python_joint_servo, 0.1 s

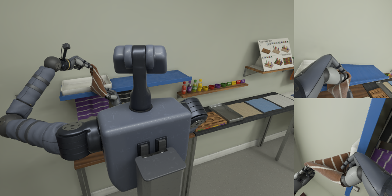R joints 28 2 -32 83 7 20 114, 615 56 1345, 11 81 57, 94 -27 19, 8, tips 15 30 124, 16 63 125, 7 44 75, -10 40 66, -21 39 60. L joints 80 49 -46 103 82 -53 68, 594 112 1517, 13 -86 -50, -98 -3 -21, 0, tips 14 -41 124, 17 -52 126, 6 -45 63, -11 -43 56, -22 -42 51. Torso joints 923. Base. Camera -455 174 1816, 83 -32 -45, -37 -93 -1
right.servo_j([0.487, 0.036, -0.560, 1.443, 0.127, 0.345, 1.993])
right.gripper.move(0.008)
right.move_thumb(0.015, 0.030, 0.124)
right.move_index(0.016, 0.063, 0.125)
right.move_middle(0.007, 0.044, 0.075)
right.move_ring(-0.010, 0.040, 0.066)
right.move_little(-0.021, 0.039, 0.060)
left.servo_j([1.392, 0.857, -0.809, 1.790, 1.432, -0.920, 1.191])
left.gripper.move(0.000)
left.move_thumb(0.014, -0.041, 0.124)
left.move_index(0.017, -0.052, 0.126)
left.move_middle(0.006, -0.045, 0.063)
left.move_ring(-0.011, -0.043, 0.056)
left.move_little(-0.022, -0.042, 0.051)
torso.move(0.923)
base.move(0.000, 0.000, 0.000)

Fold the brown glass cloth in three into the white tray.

right.servo_j([0.490, 0.035, -0.559, 1.448, 0.129, 0.338, 1.992])
right.move_index(0.015, 0.063, 0.125)
right.move_ring(-0.010, 0.040, 0.067)
left.move_thumb(0.016, -0.051, 0.122)
left.move_index(0.018, -0.041, 0.122)
left.move_little(-0.021, -0.042, 0.051)
base.move(0.000, 0.000, -0.001)
